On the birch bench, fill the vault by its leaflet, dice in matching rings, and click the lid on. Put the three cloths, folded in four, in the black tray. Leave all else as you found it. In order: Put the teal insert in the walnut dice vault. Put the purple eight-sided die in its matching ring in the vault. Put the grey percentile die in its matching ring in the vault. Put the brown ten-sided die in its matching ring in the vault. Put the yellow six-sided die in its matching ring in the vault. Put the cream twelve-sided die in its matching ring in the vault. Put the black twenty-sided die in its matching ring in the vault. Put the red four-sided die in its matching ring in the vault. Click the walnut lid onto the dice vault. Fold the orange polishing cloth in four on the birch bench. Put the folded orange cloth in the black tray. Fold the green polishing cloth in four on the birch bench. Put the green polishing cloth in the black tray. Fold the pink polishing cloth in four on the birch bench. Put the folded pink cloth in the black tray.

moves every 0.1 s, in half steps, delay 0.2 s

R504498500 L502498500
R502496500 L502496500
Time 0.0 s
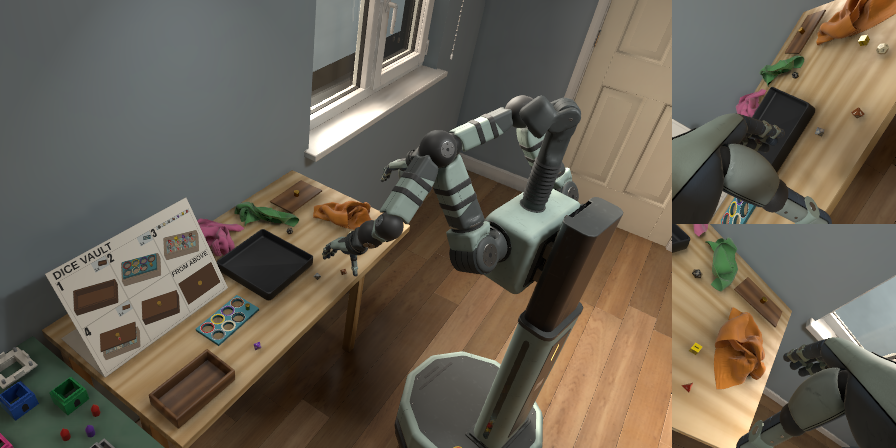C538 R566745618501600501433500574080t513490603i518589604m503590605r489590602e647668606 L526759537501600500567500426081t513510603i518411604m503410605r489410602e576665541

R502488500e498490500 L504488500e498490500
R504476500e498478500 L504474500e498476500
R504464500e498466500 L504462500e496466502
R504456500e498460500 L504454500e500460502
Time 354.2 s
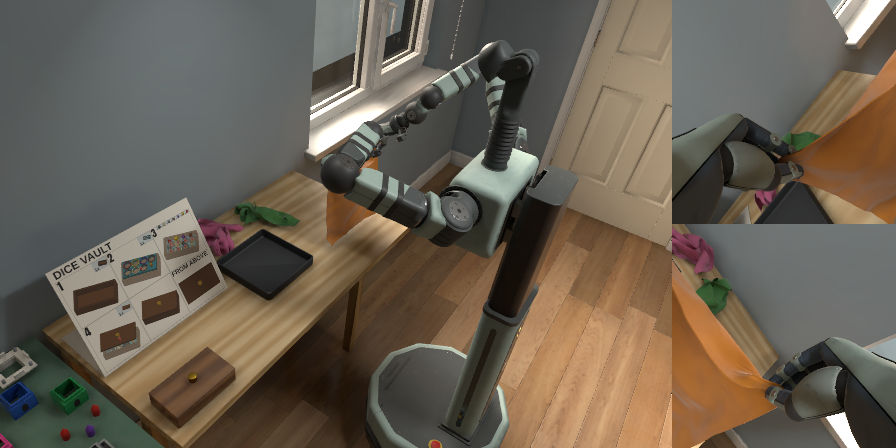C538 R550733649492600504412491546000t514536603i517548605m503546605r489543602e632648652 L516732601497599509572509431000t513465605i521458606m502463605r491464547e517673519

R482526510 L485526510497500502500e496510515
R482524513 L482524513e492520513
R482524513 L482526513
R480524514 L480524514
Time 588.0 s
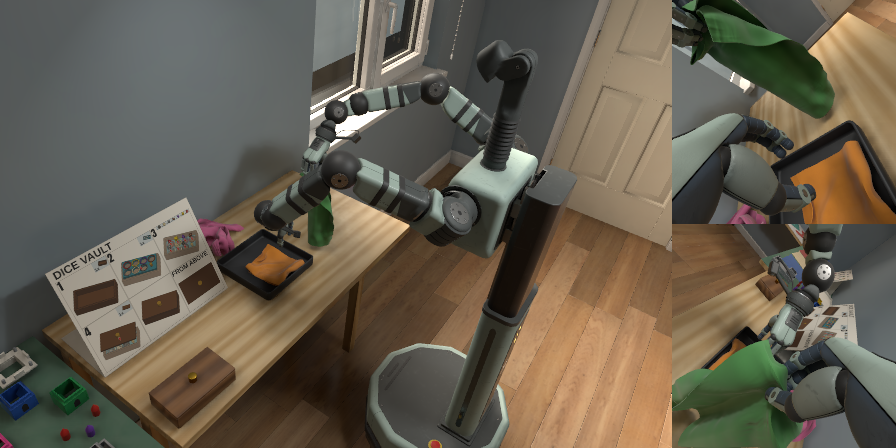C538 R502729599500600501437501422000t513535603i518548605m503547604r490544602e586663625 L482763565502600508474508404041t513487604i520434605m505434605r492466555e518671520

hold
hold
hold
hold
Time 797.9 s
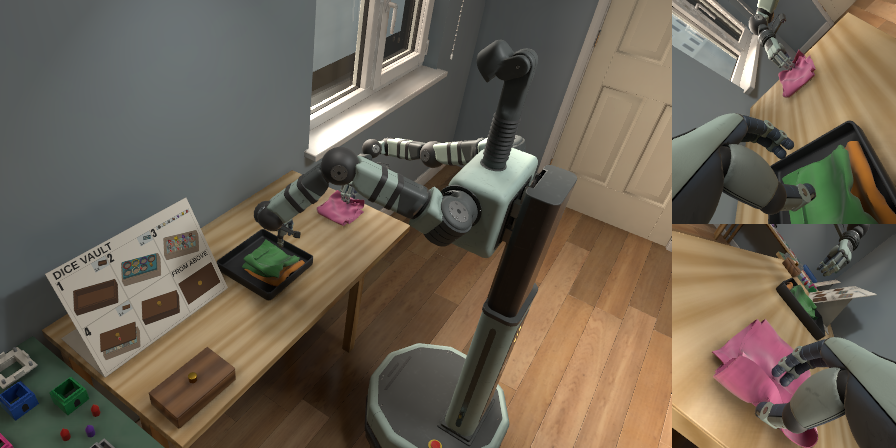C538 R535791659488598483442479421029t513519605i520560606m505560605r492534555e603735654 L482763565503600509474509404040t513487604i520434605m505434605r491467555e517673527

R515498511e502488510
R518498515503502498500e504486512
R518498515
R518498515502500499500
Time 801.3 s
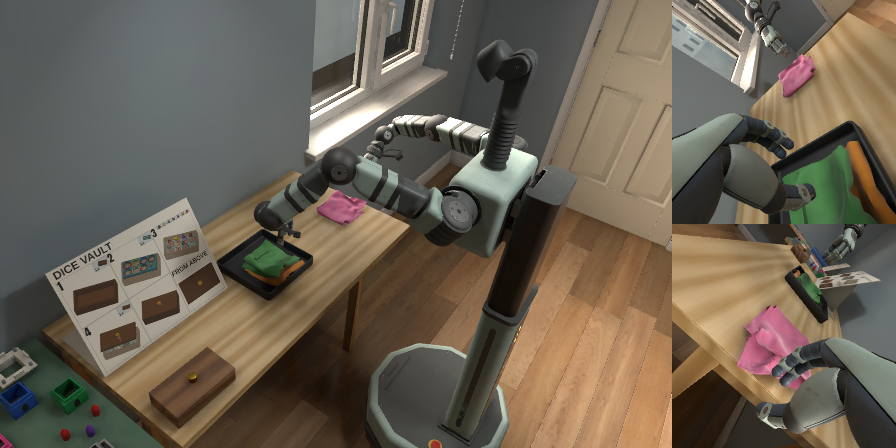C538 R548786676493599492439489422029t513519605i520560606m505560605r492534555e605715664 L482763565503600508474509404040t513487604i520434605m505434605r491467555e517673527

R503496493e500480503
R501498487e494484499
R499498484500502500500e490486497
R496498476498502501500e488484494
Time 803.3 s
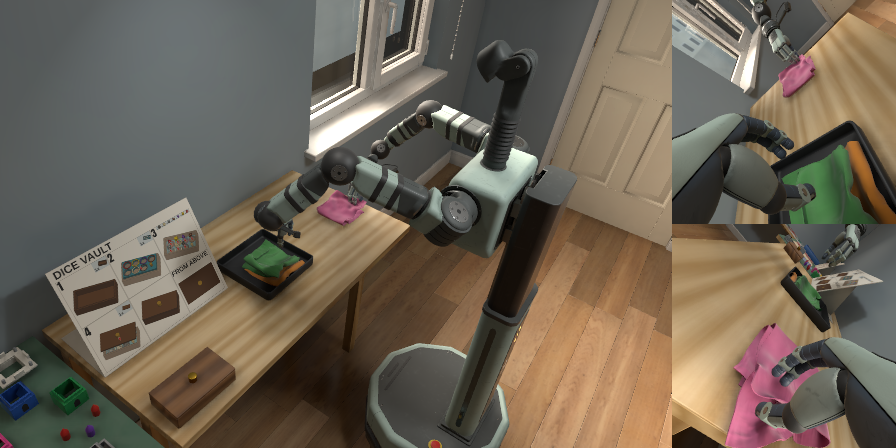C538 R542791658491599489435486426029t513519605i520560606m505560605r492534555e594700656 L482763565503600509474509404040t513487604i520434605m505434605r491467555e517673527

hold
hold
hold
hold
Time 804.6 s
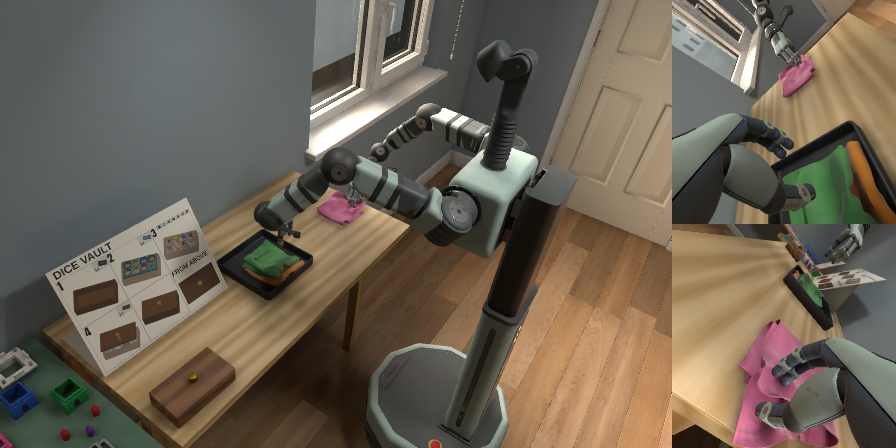C538 R541793658491599489435486426028t513519605i520560606m505560605r492534555e594702657 L482763565503600509474509404040t513487604i520434605m505434605r491467555e517673527

Rt500505499i500494499m500495500
R502498499t500504500i500496500m500495500
Rt500502500i499498500m500499500
Rt500507498i499496499m500498499r500500499
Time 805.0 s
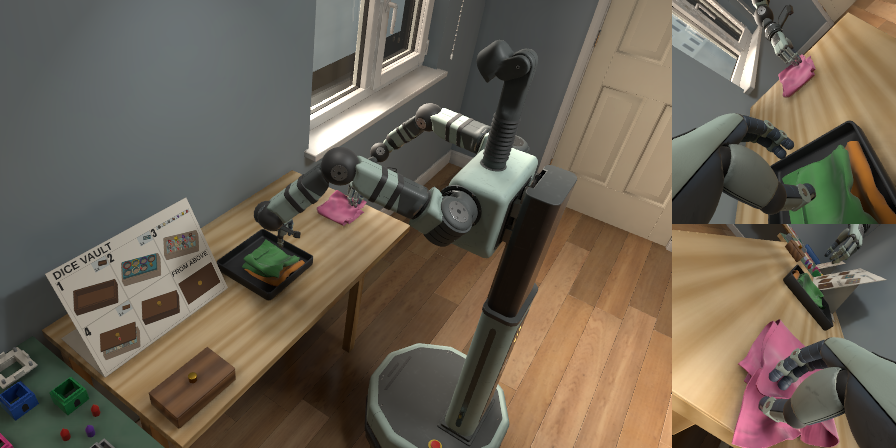C538 R541793658491599489435486426015t513525604i520552605m505554605r492534555e594702657 L482763565503600509474509404040t513487604i520434605m505434605r491467555e517673527

Rt499500500i500499500m500500501r499500500
Rt500504499i500497499m500497499r500500499
Rt500498501i500501500m500500501r500500501
Rt500501500i500499500m500498500
Rt500505498i500497499m500497499r500500499
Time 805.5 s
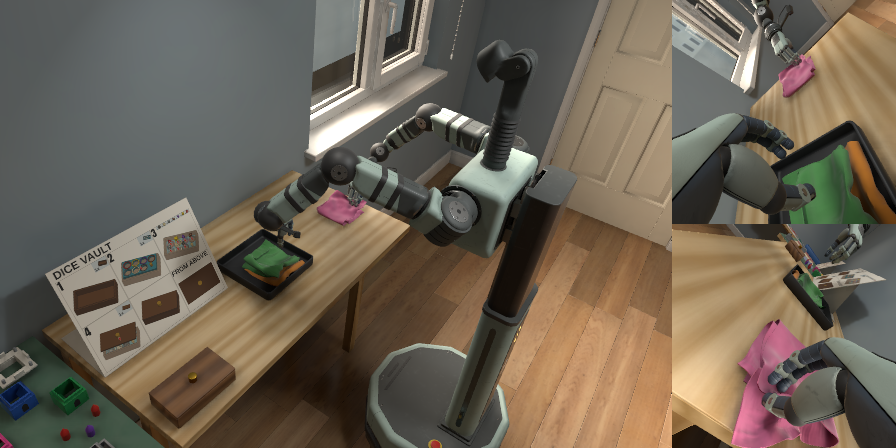C538 R541793658491599489435486426007t513530604i520549605m505551605r491534555e594702657 L482763565503600509474509404040t513487604i520434605m505434605r491467555e517673527

Rt501507498m500496498r500500497
Rt500504499i500498500m500498499
R502500499t500500501r500500498
Rt500497501i500501501m500501501r500500498
Rr500501499
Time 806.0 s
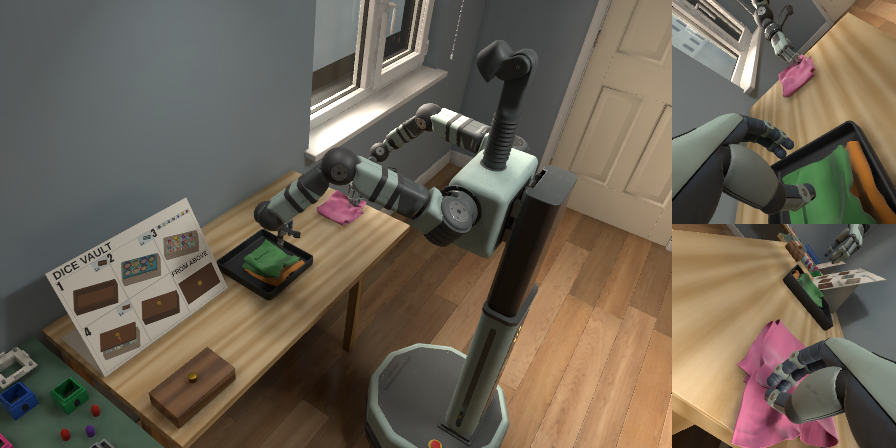C538 R541793658491599489435486426000t513535602i520546604m505548604r492534553e594702657 L482763565503600509474509404040t513487604i520434605m505434605r491467555e517673527

hold
Rr500500501
Rt500499500
Rr500500502
Rt500499501
hold
R503500498t500497501i500504501m500502501r500500502
R503502498i500504500
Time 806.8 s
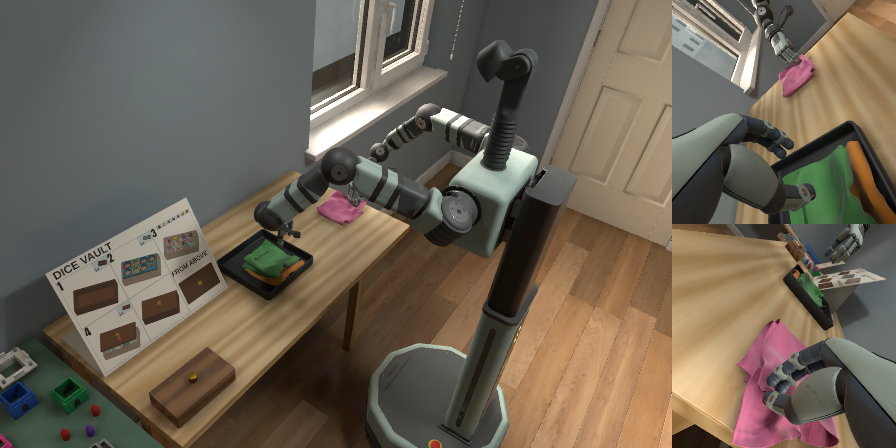C538 R541793658491599489435486426005t513531604i520547605m505549605r492534553e594702657 L482763565503600509474509404040t513487604i520434605m505434605r491467555e517673527

R503502498498500501500m500502500
R502500499
hold
hold
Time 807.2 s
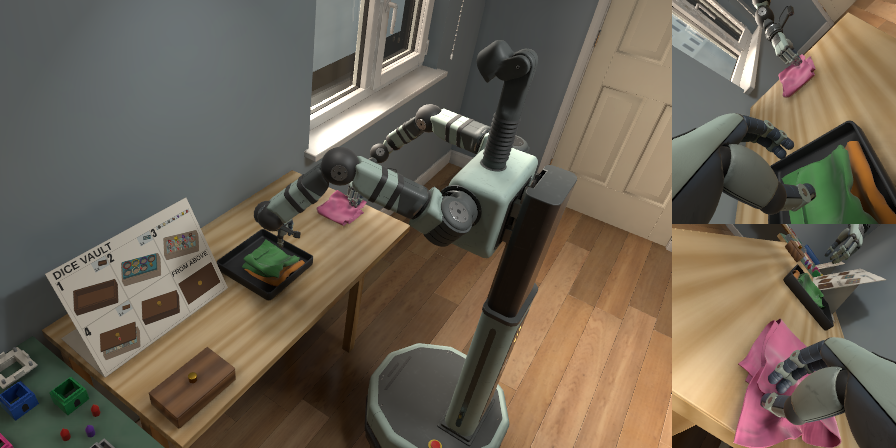C538 R541794658491599489435485426010t513528605i520551605m505551605r492534555e594703657 L482763565503600509474509404040t513487604i520434605m505434605r491467555e517673527

R500498500
hold
R500498503
R498498504
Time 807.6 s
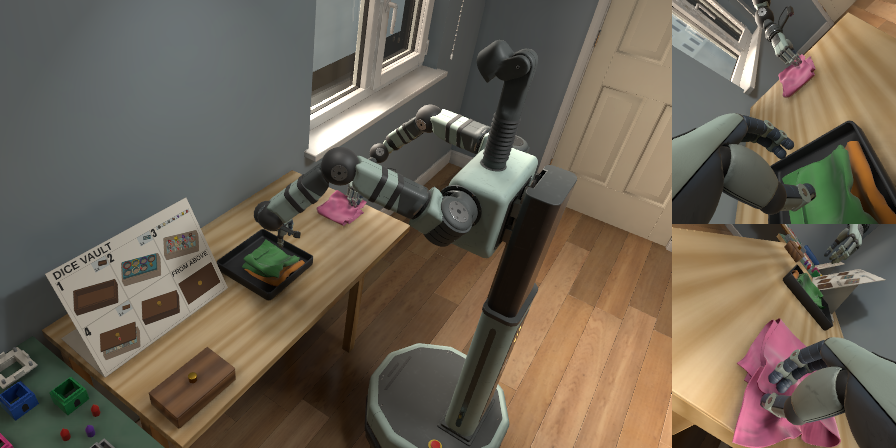C538 R541794658490599489435485426010t513528605i520551605m505551605r492534555e594704657 L482763565503600509474509404040t513487604i520434605m505434605r491467555e517673527

R495498503
R495498503500500503500
R498498504
R500498503
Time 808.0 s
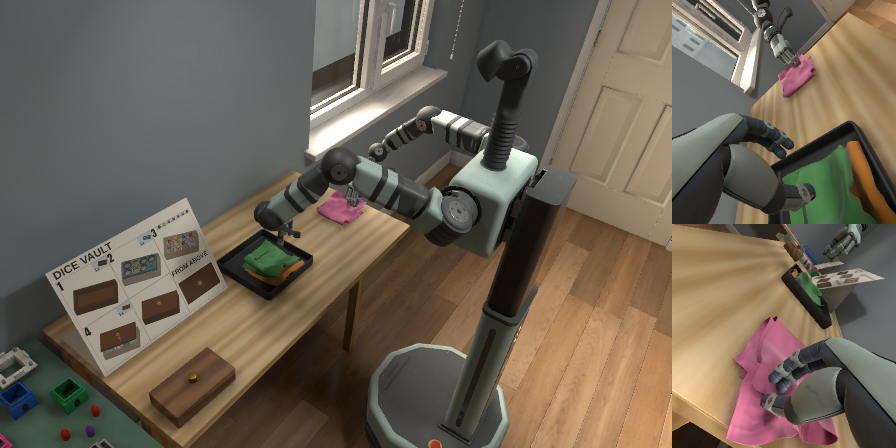C538 R540794659490599488435485426010t513528605i520551605m505551605r492534555e595705657 L482763565503600509474509404040t513487604i520434605m505434605r491467555e517673527

R500498500500500500500
hold
hold
hold
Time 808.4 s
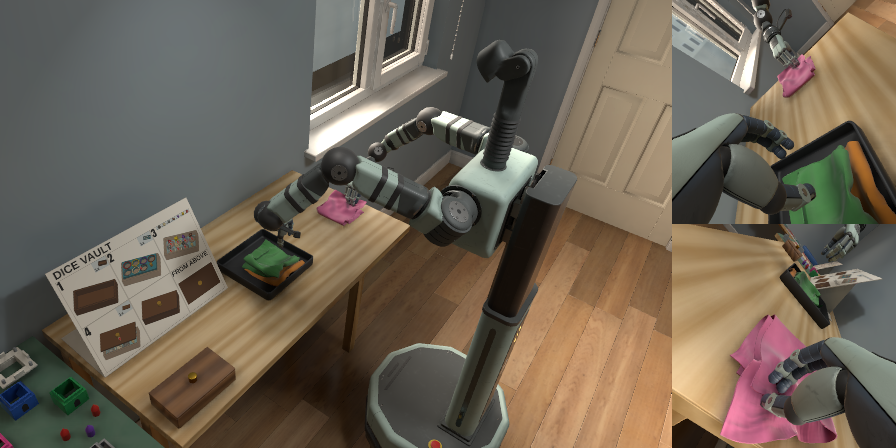C538 R539794659489599488435484426010t513528605i520551605m505551605r492534555e595706658 L482763565503600509474509404040t513487604i520434605m505434605r491467555e517673527

R503498498
R503498498498500501500t500496500i500503500m500503500
R503496498495500506500t500493500i500506500m500506500
R504496499491502509500m500506500
R506496501488502511500
R504496502485502513500
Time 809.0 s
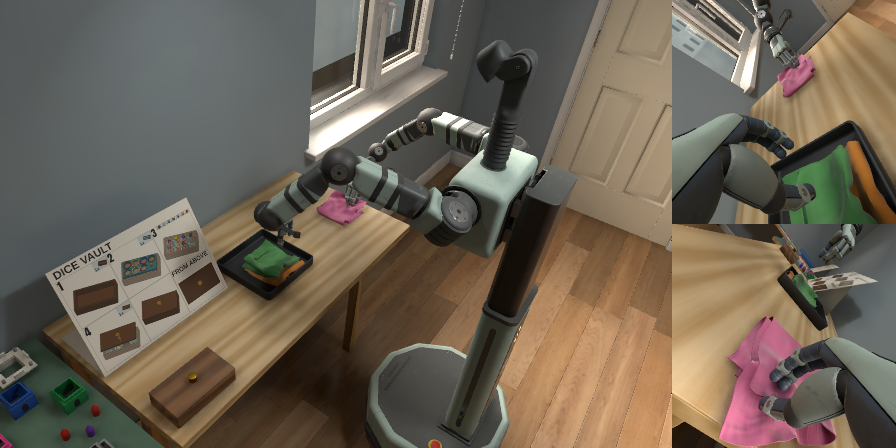C538 R539794659487598486435481426019t513524605i520555605m505555605r492534555e596707659 L482763565503600509474509404040t513487604i520434605m505434605r491467555e517673527

R506498501483502514500
R506496501484502516500
R504494499486502515500e538546515
R504494499486502515500
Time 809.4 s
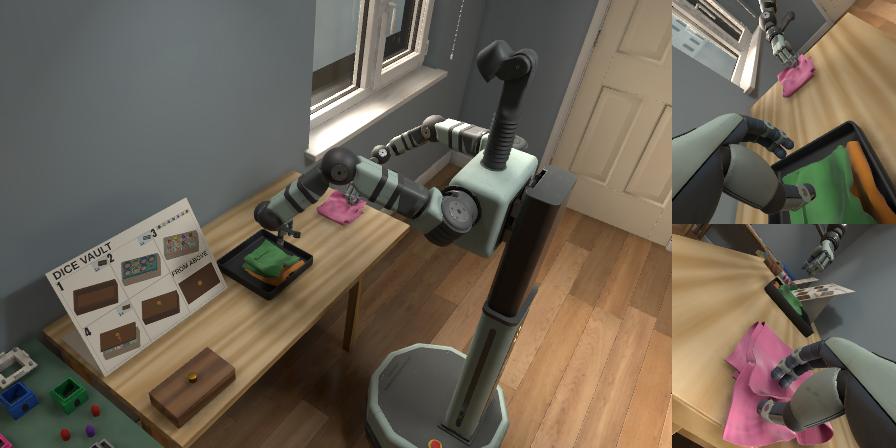C538 R539793659478594475437467430023t513521605i520557605m505558605r492534555e602715662 L482763565503600509474509404040t513487604i520434605m505434605r491467555e517673527

R504494499484502516500e538556505
R506496498488502514500
R504496499490502510500
R503496498495500506500e514528495
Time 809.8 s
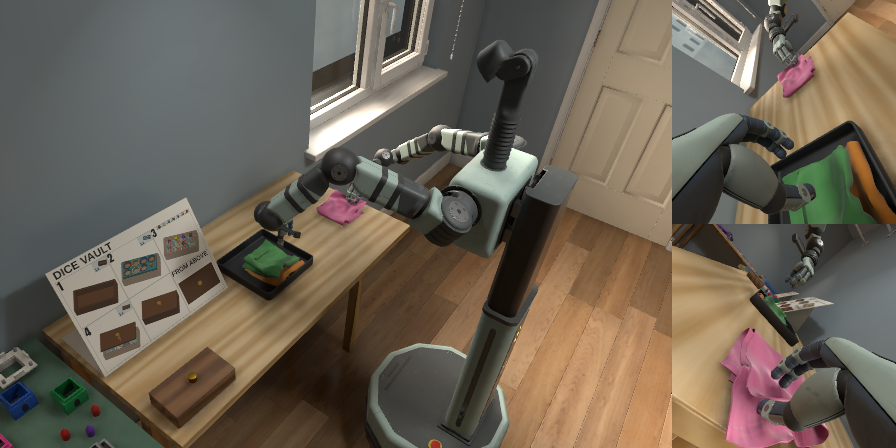C538 R539793659468588465440453436023t513521605i520557605m505558605r492534555e609725664 L482763565503600509474509404040t513487604i520434605m505434605r491467555e517673527

R503498498497500502500e509512499
Re502504499
hold
hold
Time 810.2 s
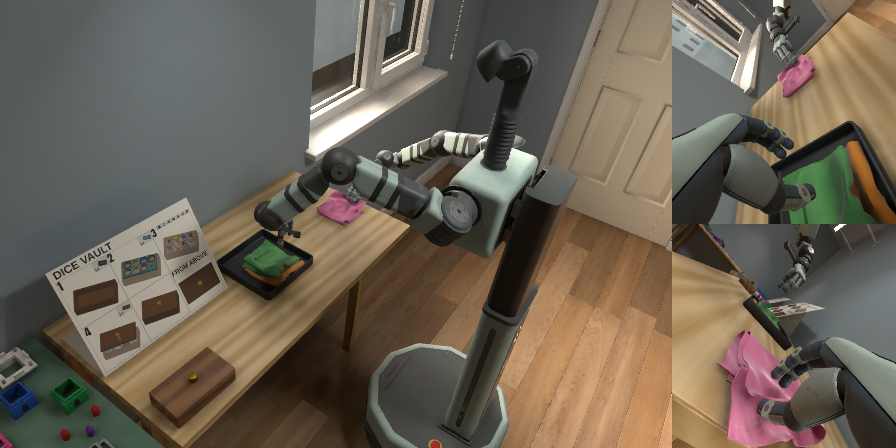C538 R539792659465586462441448438023t513521605i520557605m505558605r492534555e613730664 L482763565503600508474509404040t513487604i520434605m505434605r491467555e517673527

R503496493
hold
R500496490
R500496490
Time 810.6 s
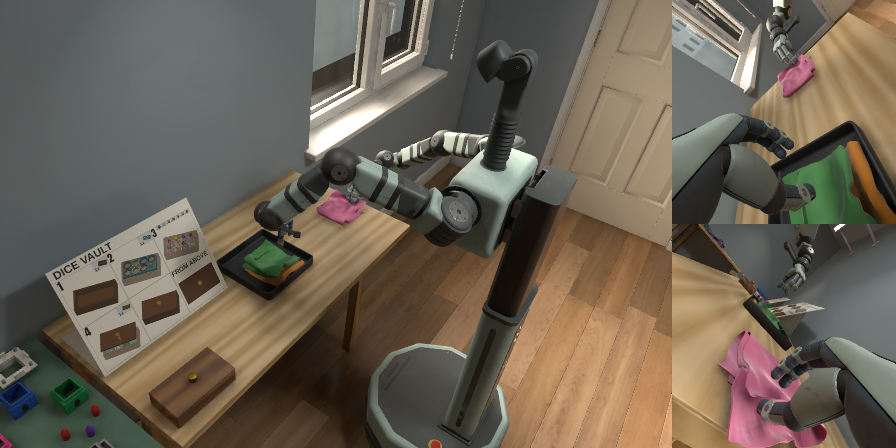C538 R539792659465586462441448438023t513521605i520557605m505558605r492534555e613729664 L482763565503600508474509404040t513487604i520434605m505434605r491467555e517673527

R499496488
R500496490
R499496491
R500496493
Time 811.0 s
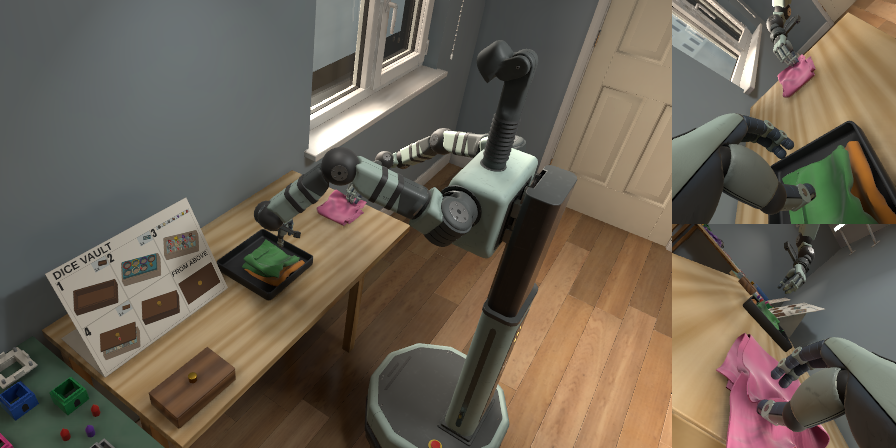C538 R539792657465586462441448438023t513521605i520557605m505558605r492534555e612728664 L482763565503600508474509404040t513487604i520434605m505434605r491467555e517673527

hold
hold
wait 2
R503498498504500499500t500503500i500499500m500499500
R503500498505500497500t500506500i500496500m500495500
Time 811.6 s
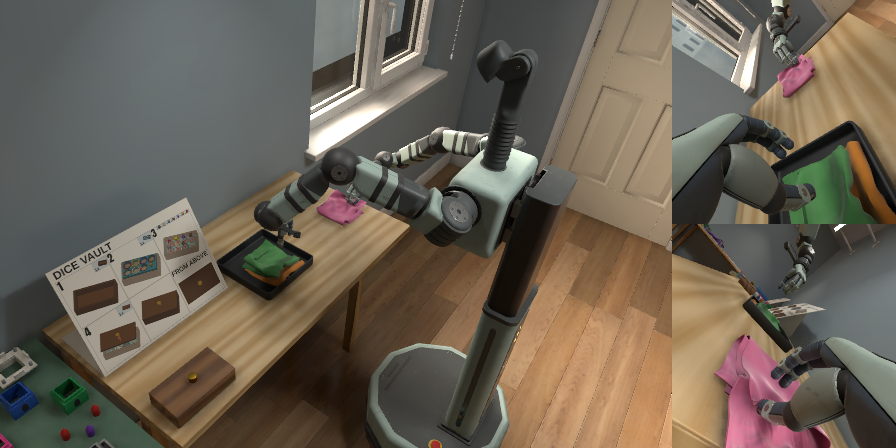C538 R538792657465586462441448438023t513521605i520557605m505558605r492534555e611727664 L482763565503600508474509404040t513487604i520434605m505434605r491467555e517673527

R503500498507500495500
R506502498507500493500t500505500i500496500m500495500
R504500499507500493500t500505500i500496500m500495500
R504500499507500493500t500505500i500496500m500495500
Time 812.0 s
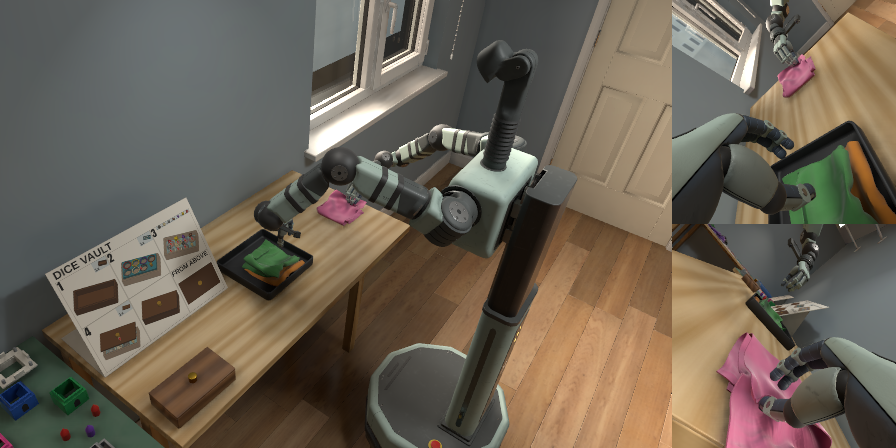C538 R538793657467588465440452436015t513526605i520554605m505554605r492534555e610724665 L482763565503600508474509404040t513487604i520434605m505434605r491467555e517673527

R506502501507500493500t500505500i500495500m500495500
R506502501508500494500t500505500i500495500m500495500
R504500499507500495500t500505500i500495500m500495500
R503500498505500497500t500506500i500495500m500495500
